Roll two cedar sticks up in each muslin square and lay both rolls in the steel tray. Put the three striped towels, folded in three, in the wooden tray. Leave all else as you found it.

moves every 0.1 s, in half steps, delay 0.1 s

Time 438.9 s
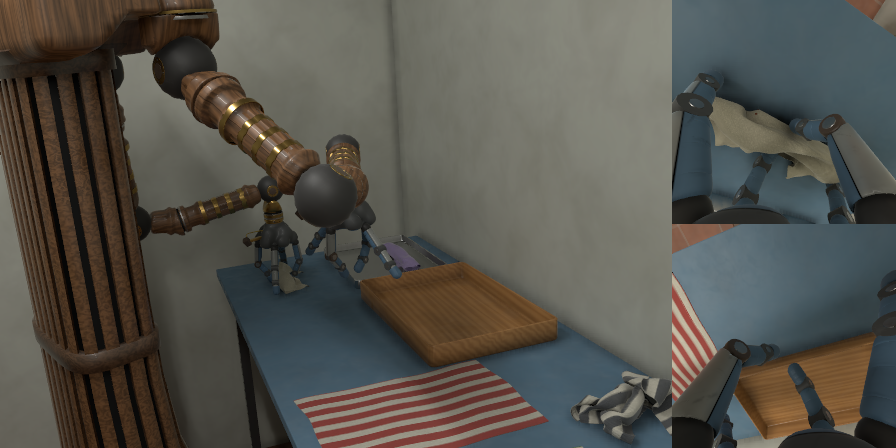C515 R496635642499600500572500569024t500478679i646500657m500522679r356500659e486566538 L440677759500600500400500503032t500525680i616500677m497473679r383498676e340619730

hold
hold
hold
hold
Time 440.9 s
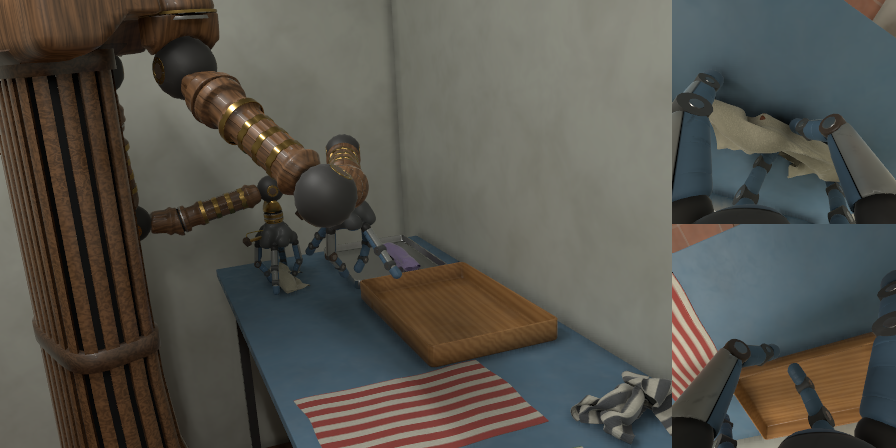C515 R496635642499600500572500569024t500478679i646500657m500522679r356500659e486566538 L440677759500600500400500503032t500525680i616500677m496473679r384499677e340619730

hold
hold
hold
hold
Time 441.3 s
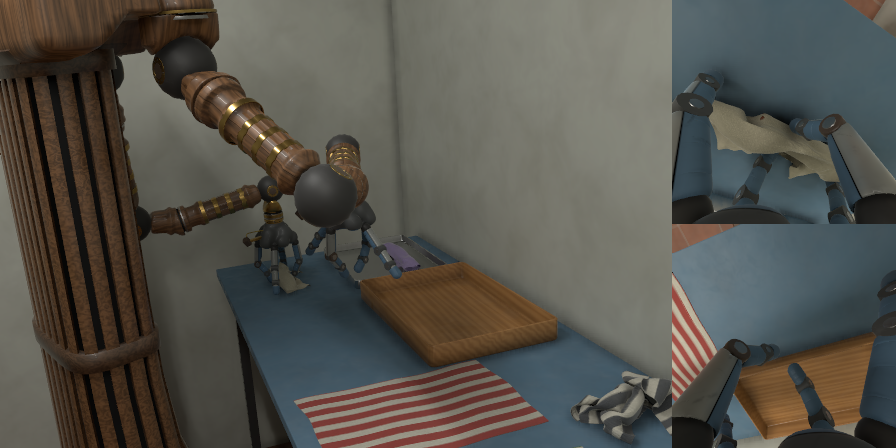C515 R496635642499600500572500569024t500478679i646500657m500522679r356500659e486566538 L440677759500600500400500503032t500525680i616500677m496473679r384499677e340619730

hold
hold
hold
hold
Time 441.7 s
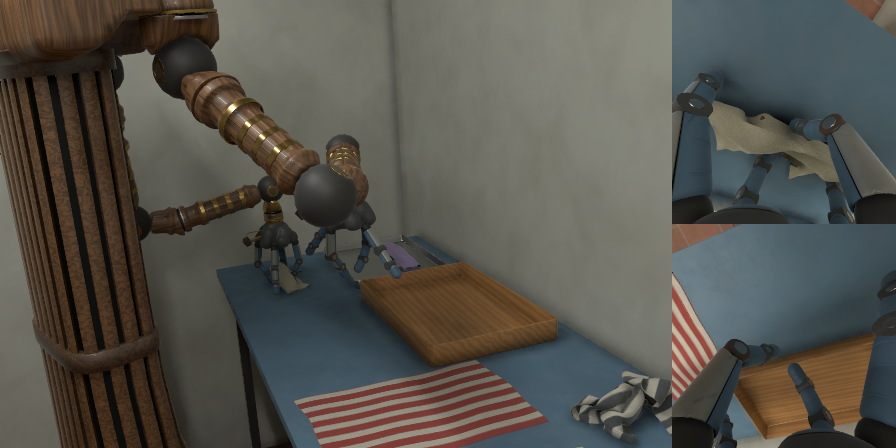C515 R496635642499600500572500569024t500478679i646500657m500522679r356500659e486566538 L440677759500600500400500503032t500525680i616500677m496473679r384499677e340619730

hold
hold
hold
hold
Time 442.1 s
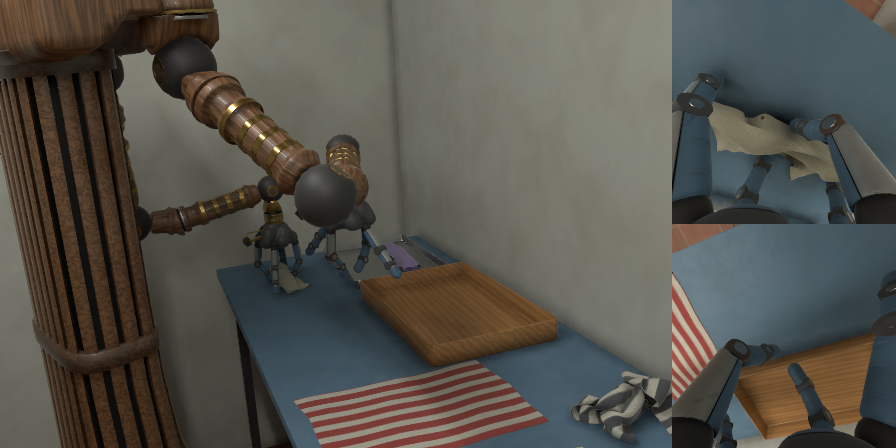C515 R496635642499600500572500569024t500478679i646500657m500522679r356500659e486566538 L440677759500600500400500503032t500525680i616500677m496473679r384499677e340619730

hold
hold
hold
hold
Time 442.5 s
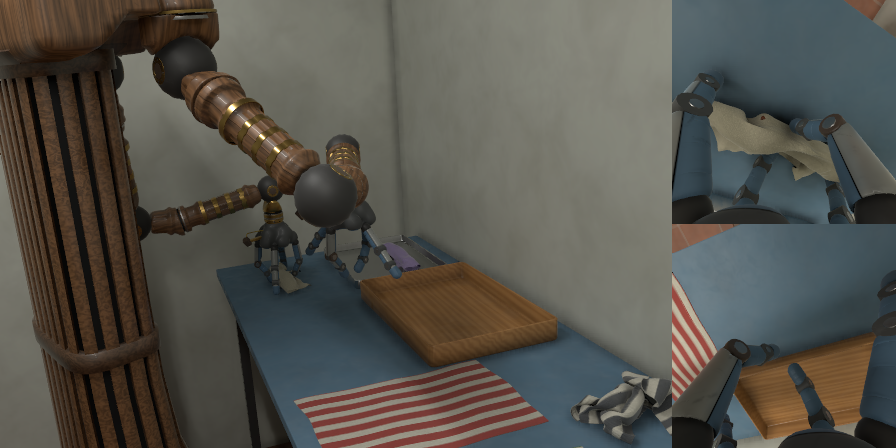C515 R496635642499600500572500569024t500478679i646500657m500522679r356500659e486566538 L440677759500600500400500503032t500525680i616500677m496473679r384499677e340619730

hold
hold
L497500500
L497496500
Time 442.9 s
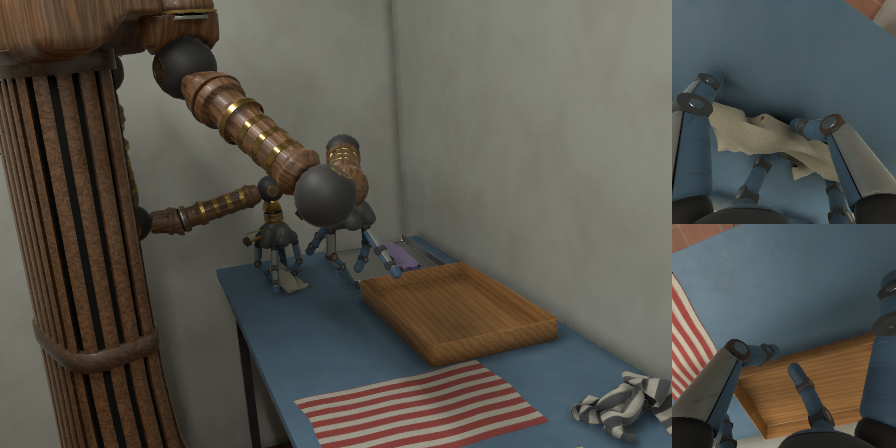C515 R496635642499600500572500569024t500478679i646500657m500522679r356500659e486566538 L440677759500600500400500503032t500525680i616500677m496473679r384499677e340619730

L497490500
L497484500
L497482500
L497482500
